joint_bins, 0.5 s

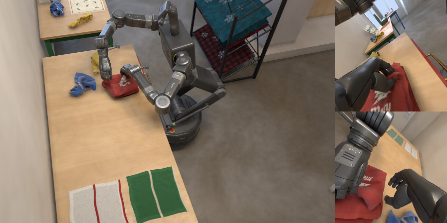R joints 110 14 -92 75 117 -60 -31, 535 78 921, 0 0 -100, 5 100 0, 32, tips 15 24 124, 21 70 125, 4 71 125, -13 71 122, -28 73 109. L joints 83 49 -73 125 88 -52 -8, 393 40 851, 3 -17 -98, -17 97 -18, 2, tips 17 -41 123, 27 -58 126, 3 -58 126, -13 -52 122, -28 -53 110. Torso joints 174. Base. Camera 690 1542 2383, -24 -57 -78, -95 31 6

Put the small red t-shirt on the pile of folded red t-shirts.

137 139 113 137 105 147 187 95 128 127 128 128 128 128 128 130 128 128 130 128 128 130 128 128 128 128 128 128 128 128 0 128 128 128 128 128 128 128 128 128 128 128 128 128 128 128 128 128 128 128
